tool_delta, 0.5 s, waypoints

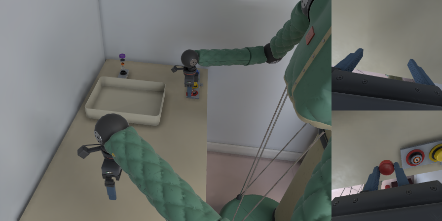R 171 925 1225, 10 100 -2, 12 0 99, 35. L -114 727 515, 0 100 0, 12 0 99, 110. Base. Camera 1803, 3 65 76, 100 -4 0

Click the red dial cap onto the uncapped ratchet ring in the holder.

R494580508500496500486 L500500500500500500500 B500500500
